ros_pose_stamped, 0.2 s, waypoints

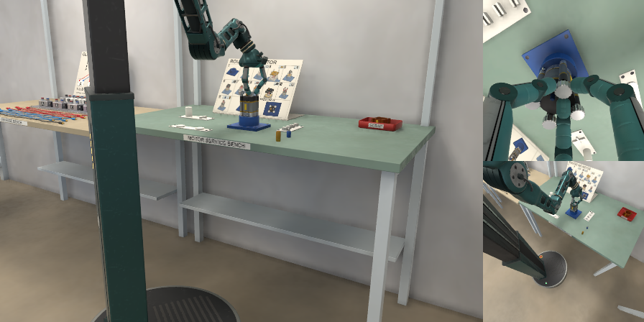R 452 296 1004, -1 0 -100, -93 37 1, 20, tips 0 -19 151, 16 9 151, -16 9 152. Base. Camera -227 -1204 1166, 38 89 -26, 92 -39 0
pose: {position: {x: 0.4515, y: 0.2964, z: 1.0039}, orientation: {x: 0.560, y: -0.829, z: -0.002, w: 0.003}}
gripper: {position: 0.0204}
thumb: {thumb_x: 0.0000, thumb_y: -0.0189, thumb_z: 0.1511}
index: {index_x: 0.0161, index_y: 0.0093, index_z: 0.1512}
middle: {middle_x: -0.0156, middle_y: 0.0090, middle_z: 0.1516}
base: {forward: 0.0000, left: 0.0000, turn_left: 0.000}

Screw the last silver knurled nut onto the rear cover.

pose: {position: {x: 0.4517, y: 0.2951, z: 1.0018}, orientation: {x: 0.764, y: -0.645, z: -0.002, w: -0.001}}
gripper: {position: 0.0200}
thumb: {thumb_x: 0.0000, thumb_y: -0.0187, thumb_z: 0.1510}
index: {index_x: 0.0151, index_y: 0.0082, index_z: 0.1510}
middle: {middle_x: -0.0156, middle_y: 0.0094, middle_z: 0.1515}
